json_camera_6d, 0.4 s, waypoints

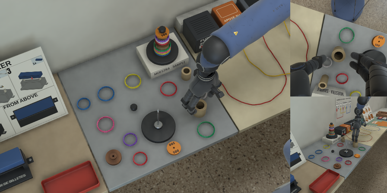R 206 15 1687, 2 48 88, -79 54 -28, 71, tips 0 -48 177, 15 45 178, -15 45 178. Base. Camera 1584, -3 -48 -88
{"arm": {"position": [0.206, 0.015, 1.687], "rotation": [0.611, 0.687, -0.394, -0.791, 0.543, -0.280], "gripper": 0.071, "thumb": [0.000, -0.048, 0.177], "index": [0.015, 0.045, 0.178], "middle": [-0.015, 0.045, 0.178]}, "base": [0.000, 0.000, 0.000]}

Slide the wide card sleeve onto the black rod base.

{"arm": {"position": [0.206, 0.016, 1.690], "rotation": [0.611, 0.686, -0.396, -0.791, 0.545, -0.277], "gripper": 0.071, "thumb": [0.000, -0.047, 0.177], "index": [0.015, 0.046, 0.178], "middle": [-0.015, 0.046, 0.178]}, "base": [0.000, 0.000, -0.001]}
